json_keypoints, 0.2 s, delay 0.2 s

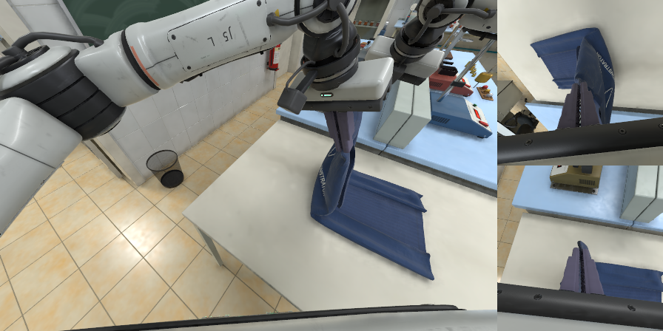R 609 -379 1095, 47 -18 -87, -55 -82 -13, 5. L 406 -221 1101, 5 -51 -86, 68 65 -34, 3. Base. Head -3 48. Camera 149 -4 1333, 67 -4 -74, -5 -100 0
{"right": {"points": [553.0, -356.9, 1198.9, 615.8, -368.5, 1096.6, 602.2, -388.8, 1093.5]}, "left": {"points": [399.9, -160.4, 1204.0, 413.6, -213.5, 1096.7, 397.9, -228.6, 1104.6]}, "base": [0.0, 0.0, 0.000], "head": [-0.054, 0.838]}

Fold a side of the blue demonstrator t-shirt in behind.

{"right": {"points": [538.6, -379.3, 1199.8, 599.6, -394.7, 1097.0, 585.8, -413.3, 1094.2]}, "left": {"points": [392.0, -176.2, 1203.8, 403.6, -230.4, 1096.7, 387.7, -244.6, 1104.6]}, "base": [0.0, 0.0, 0.034]}
